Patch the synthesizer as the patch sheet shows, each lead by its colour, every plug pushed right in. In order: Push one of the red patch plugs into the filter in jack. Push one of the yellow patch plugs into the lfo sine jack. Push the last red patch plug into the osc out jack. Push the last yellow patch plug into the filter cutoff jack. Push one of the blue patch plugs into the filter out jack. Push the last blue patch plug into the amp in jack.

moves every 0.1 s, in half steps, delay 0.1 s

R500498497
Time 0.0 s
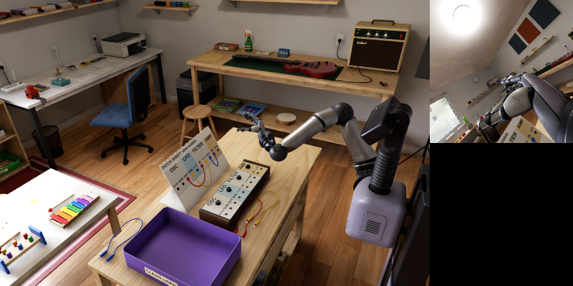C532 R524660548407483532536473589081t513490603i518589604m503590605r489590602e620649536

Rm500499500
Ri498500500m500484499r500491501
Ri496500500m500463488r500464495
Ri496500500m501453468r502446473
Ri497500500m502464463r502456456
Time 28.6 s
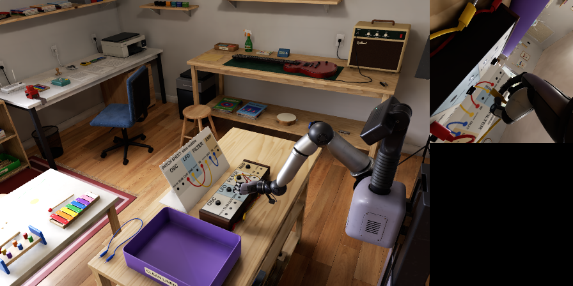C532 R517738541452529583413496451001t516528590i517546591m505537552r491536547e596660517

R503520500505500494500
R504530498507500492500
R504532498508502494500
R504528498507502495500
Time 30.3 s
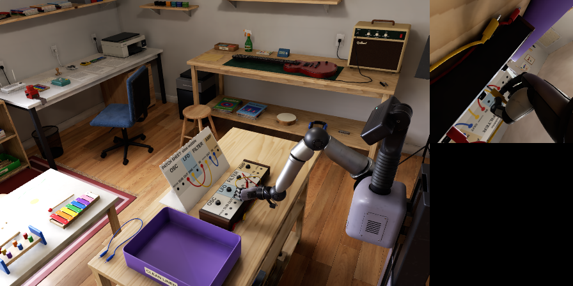C532 R518746541455527585412504452000t516529590i516546591m505537552r491536547e592665516

R500486497t502519488i505481486m500501499r500501499e509490508
R500492497501500498500t501515492i504485490e505494504
Rt500512494i503488492
hold
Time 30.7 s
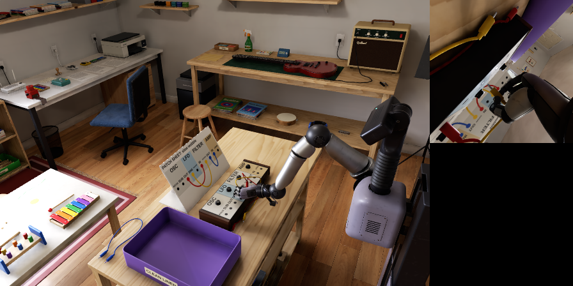C532 R518744541455527585413507451001t518529590i516546592m505538552r491537546e594663518

R501498498m500500501
hold
R501500498506500502500
R501502498514498505500
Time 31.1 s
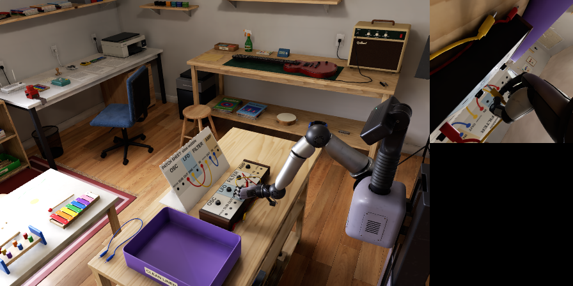C532 R518744541455527585413507452002t517528590i516546592m505538552r491537546e594663518

R501504498520498507500e486520498
R503504497522498509500e487522512
R504508498
R501512498
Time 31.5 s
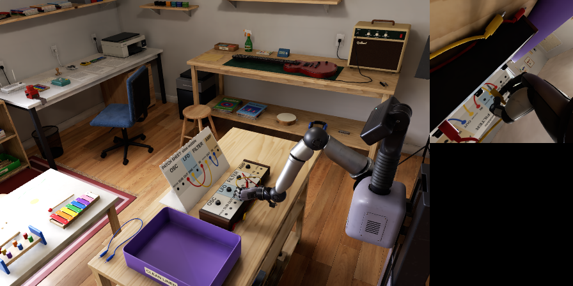C532 R518744541454517587413508452002t517528590i516546592m505538552r491537546e592666518

R501514498
R501512498502500501500
R501508498
Rt500512494r500500501
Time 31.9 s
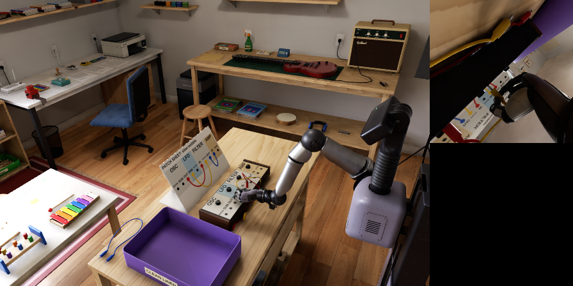C532 R518746541453514587413508452002t517528590i516546592m505538552r491537546e590668519

Rt500515492i503485490
Rt501518490i504483487
Rt502520488i505481485
R500504500t502523485i505479482
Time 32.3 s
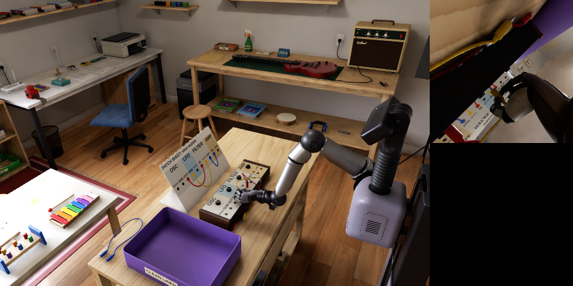C532 R518747541453513587413508452001t516528590i516546592m505538552r491537547e590669518

R502510501t503525482i506477479
R503516500t503525483
R504522501
R504526501
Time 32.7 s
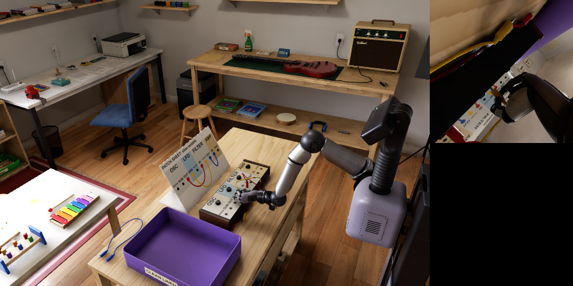C532 R518747541453513587413508452001t516529590i516546592m505538552r491537547e589670519

R506526502
R506526502
R505524504
hold
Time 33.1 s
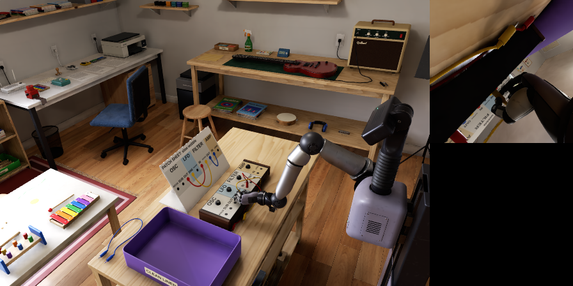C532 R518749540453512587413507452000t514530590i515547592m505538552r491537547e588671519

R502512504
R500504503
R500502503
R500502503
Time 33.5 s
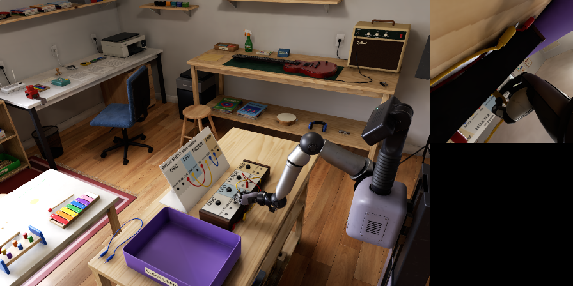C532 R518749540453513587413507452000t513530590i515547592m505538552r491537547e588671518

hold
hold
R503500503496500505500
R503496503494500510500
